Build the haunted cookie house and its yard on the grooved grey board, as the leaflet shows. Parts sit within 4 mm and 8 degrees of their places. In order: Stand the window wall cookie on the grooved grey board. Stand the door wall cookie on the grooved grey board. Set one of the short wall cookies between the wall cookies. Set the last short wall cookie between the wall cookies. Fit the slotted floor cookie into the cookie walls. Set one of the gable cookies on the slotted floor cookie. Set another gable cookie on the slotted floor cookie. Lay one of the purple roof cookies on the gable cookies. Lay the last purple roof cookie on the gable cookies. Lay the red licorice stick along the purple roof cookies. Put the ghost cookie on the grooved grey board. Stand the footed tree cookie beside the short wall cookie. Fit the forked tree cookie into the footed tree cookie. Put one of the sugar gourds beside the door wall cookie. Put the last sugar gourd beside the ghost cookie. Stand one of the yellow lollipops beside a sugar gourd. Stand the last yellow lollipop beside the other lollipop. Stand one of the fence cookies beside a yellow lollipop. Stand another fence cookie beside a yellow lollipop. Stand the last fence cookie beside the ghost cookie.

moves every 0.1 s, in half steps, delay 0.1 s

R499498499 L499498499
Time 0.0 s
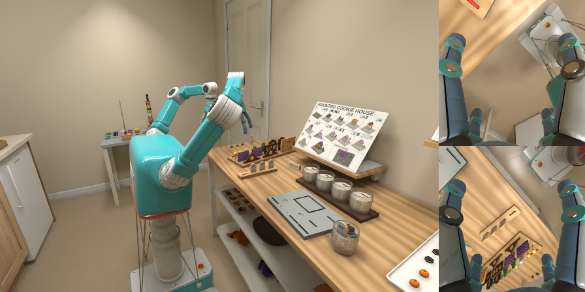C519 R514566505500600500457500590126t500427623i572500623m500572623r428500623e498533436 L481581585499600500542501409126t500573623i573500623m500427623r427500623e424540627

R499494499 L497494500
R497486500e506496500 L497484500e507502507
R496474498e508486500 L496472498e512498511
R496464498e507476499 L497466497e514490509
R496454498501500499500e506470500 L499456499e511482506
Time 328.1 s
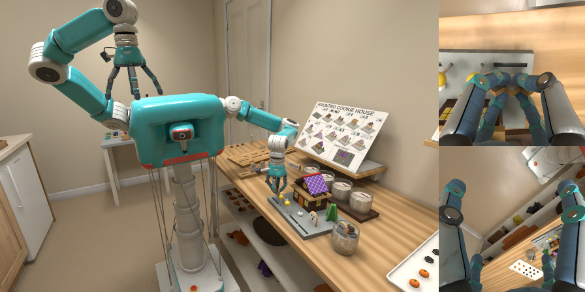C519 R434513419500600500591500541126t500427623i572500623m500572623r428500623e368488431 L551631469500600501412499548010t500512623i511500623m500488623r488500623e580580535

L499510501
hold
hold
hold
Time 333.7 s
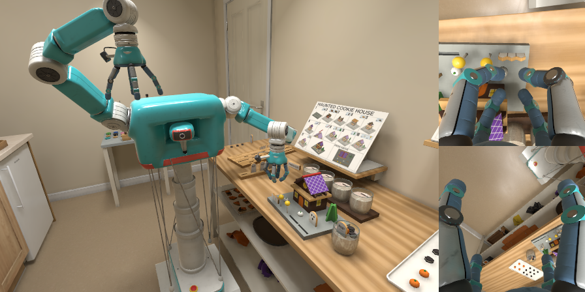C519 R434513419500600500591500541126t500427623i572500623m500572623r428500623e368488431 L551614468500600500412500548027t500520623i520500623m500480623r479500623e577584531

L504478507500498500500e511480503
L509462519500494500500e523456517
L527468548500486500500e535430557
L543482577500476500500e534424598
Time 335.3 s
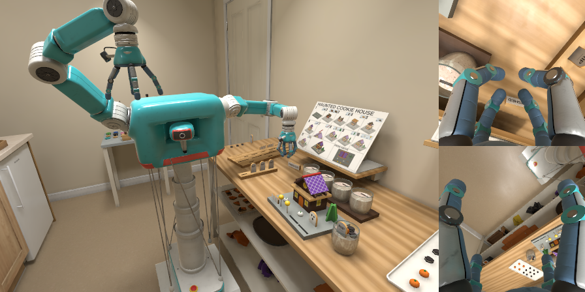C519 R434513419500600500591500541126t500427623i572500623m500572623r428500623e368488431 L579609528499600499401499484027t500520623i520500623m500480623r479500623e563563602

L527502608501468499500
L522500609501468499500
L521500607501468499500e424520547
L517502609501468501500e426520540
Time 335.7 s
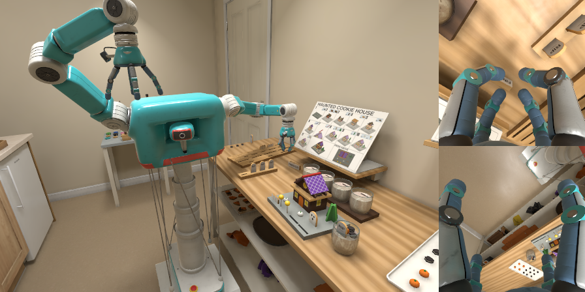C519 R434513419500600500591500541126t500427623i572500623m500572623r428500623e368488431 L584610552500600500408500461027t500520623i520500623m500480623r479500623e545567615

L513504607501468501500e430508536
L510502607501468499500e432500532
L507500609501468499500
L504502609500468500500
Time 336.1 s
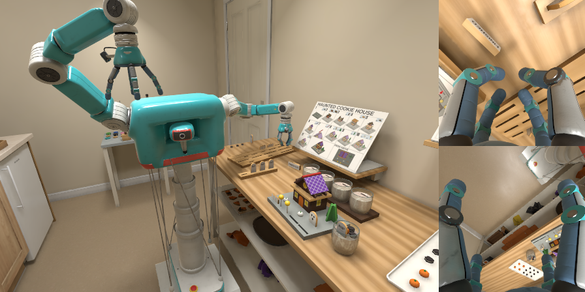C519 R434513419500600500591500541126t500427623i572500623m500572623r428500623e368488431 L587611575500600500420500440027t500520623i520500623m500480623r479500623e531568621

L502502611500468500500
L500502610501468499500e449516509
L495502609501468499500e457528501
L491502607500468500500e462516502
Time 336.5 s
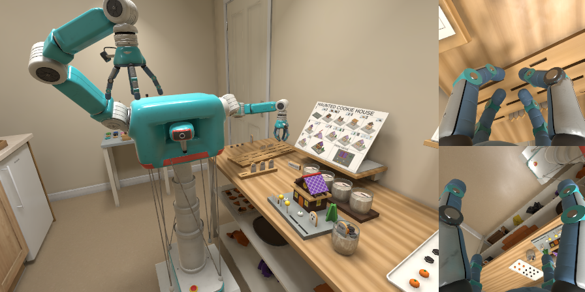C519 R434513419500600500591500541126t500427623i572500623m500572623r428500623e368488431 L587612598500600500437500423027t500520623i520500623m500480623r479500623e519570624

L488502607500470500500e466496507
L487502608500470500500e468492507
L484504608500470500500
L483514604500470500500e483508499
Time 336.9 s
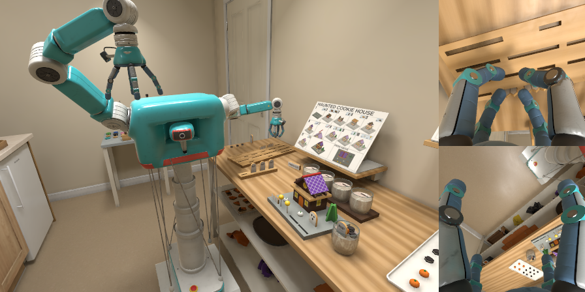C519 R434513419500600500591500541126t500427623i572500623m500572623r428500623e368488431 L585612622500600500456500410027t500520623i520500623m500480623r479500623e513569625

L483532595500472500500e490518495
L488558573501480501500e495524491
L490574549503486500500e499528490
L496566525e501530489
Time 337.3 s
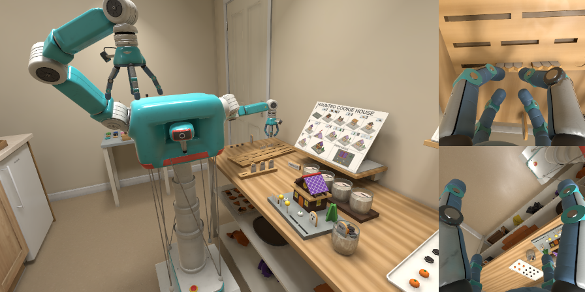C519 R434513419500600500591500541126t500427623i572500623m500572623r428500623e368488431 L582622640500600500473500404027t500520623i520500623m500480623r479500623e512574623

L498546507e502532487
L500522500e502524490
L500506500
hold
